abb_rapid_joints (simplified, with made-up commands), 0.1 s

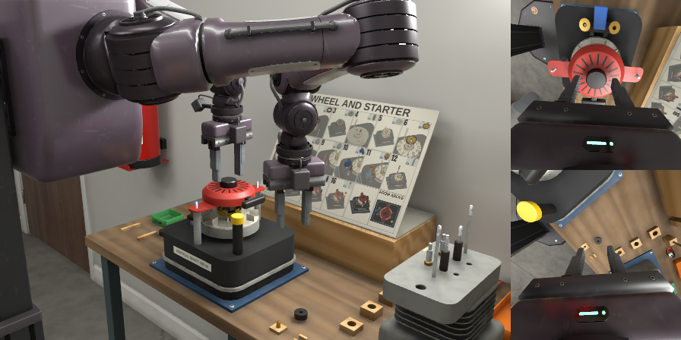R joints 102 53 -114 120 -74 -2 96, 396 -214 197, 0 0 -100, 86 -51 0, 40. L joints 110 11 -113 103 -68 15 91, 418 -4 241, 0 0 -100, 100 -1 0, 56. Torso joints 810. Base. Camera -332 -818 598, 68 66 -30, 70 -72 0
T_ROB_R: MoveAbsJ [101.6,53.3,-114.0,120.3,-73.8,-1.7,96.0], v10, fine, tool0;
T_ROB_R: g_MoveTo 40.3;
T_ROB_L: MoveAbsJ [109.8,10.6,-112.5,103.0,-67.5,14.6,90.9], v10, fine, tool0;
T_ROB_L: g_MoveTo 56.3;
Set_torso [810.3];
Set_base [0.0,0.0,0.0];

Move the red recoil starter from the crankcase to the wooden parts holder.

T_ROB_R: MoveAbsJ [101.6,53.3,-114.0,120.3,-73.9,-1.7,96.0], v10, fine, tool0;
T_ROB_L: MoveAbsJ [108.2,10.4,-113.4,102.7,-66.6,12.9,90.8], v150, fine, tool0;
Set_base [0.0,-0.1,0.0];
